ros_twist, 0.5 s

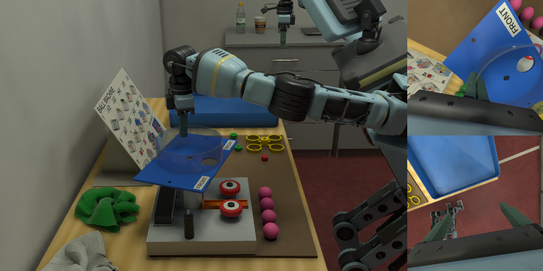R 380 -486 294, 0 0 -100, 0 -100 0, 110. L 658 285 218, 1 0 -100, -38 93 0, 1. Base. Camera 413 1374 728, 15 -89 -42, -99 -16 -3

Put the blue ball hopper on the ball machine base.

right_twist: {linear: {x: 0.000, y: 0.000, z: 0.000}, angular: {x: 0.00, y: 0.00, z: 0.00}}
right_gripper: {position: 0.110}
left_twist: {linear: {x: 0.034, y: 0.095, z: -0.008}, angular: {x: -0.01, y: -0.01, z: 0.57}}
left_gripper: {position: 0.000}
cmd_vel: {linear: {x: 0.000, y: 0.000}, angular: {z: 0.000}}
